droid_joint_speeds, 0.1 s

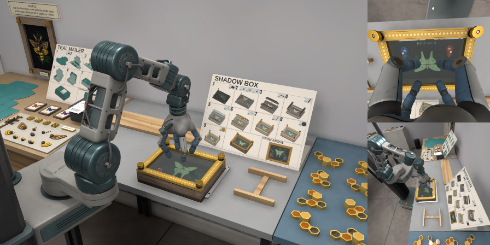R joints 84 -90 20 110 0 51 -52, 441 -130 104, 0 0 -100, 54 84 0, 61, tips 0 -39 158, 39 0 158, 0 40 158, -40 0 157. Torso joints 574. Base. Camera -344 -940 846, 62 62 -48, 69 -72 -4

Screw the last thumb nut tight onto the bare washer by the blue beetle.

[0.10, -0.43, -0.32, 0.50, -0.01, -0.16, 1.24, 0.75, 0.000, 0.033, 0.000, 0.000, 0.000, 0.000, 0.000, -0.037, 0.000, 0.036, 0.000, 0.001, 0.000, 0.000, 0.000, 0.00]
